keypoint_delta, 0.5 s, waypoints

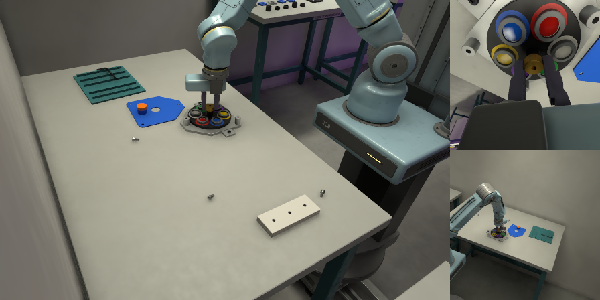R -2 492 815, 0 100 1, -99 0 -11, 22. Base. Camera 543, 4 62 78, 100 -6 0

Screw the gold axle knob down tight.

R493500490480500469527500531
